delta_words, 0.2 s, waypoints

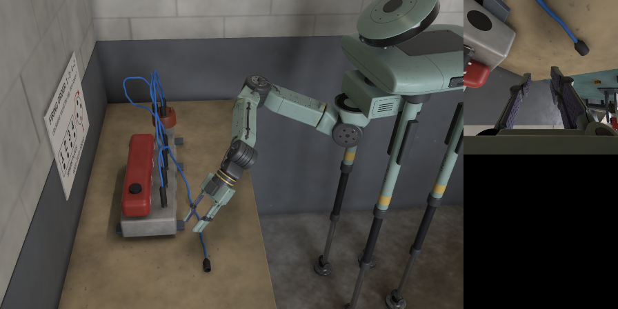R -97 969 961, -58 69 -43, 73 19 -66, 36. Base. Camera 1091, 1 60 80, 100 -2 0

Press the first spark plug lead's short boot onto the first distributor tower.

R right 6 down 5 near 18 tipaway 6 ccw 4 tipright 5 B499500500
